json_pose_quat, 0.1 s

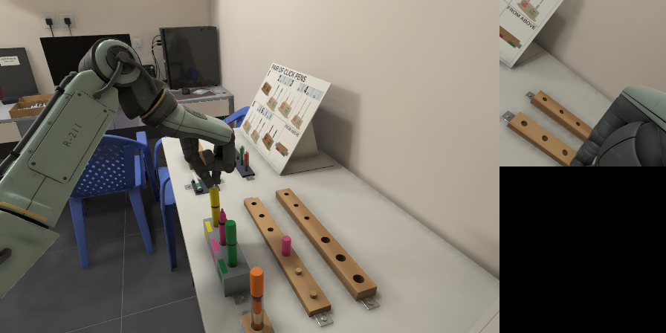R 322 500 158, 7 3 -100, 92 39 8, 0, tips 19 47 149, 23 61 150, 8 52 83, -13 49 74. Camera 435 -18 450, -7 89 -45, 100 7 -2
{"arm": {"position": [0.322, 0.500, 0.158], "rotation": [0.022, 0.552, 0.833, 0.033], "gripper": 0.000, "thumb": [0.019, 0.047, 0.149], "index": [0.023, 0.061, 0.150], "middle": [0.008, 0.052, 0.083], "ring": [-0.013, 0.049, 0.074]}}

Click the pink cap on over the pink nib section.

{"arm": {"position": [0.325, 0.499, 0.161], "thumb": [0.020, 0.048, 0.149], "index": [0.022, 0.064, 0.151], "middle": [0.008, 0.053, 0.086], "ring": [-0.013, 0.049, 0.077]}}
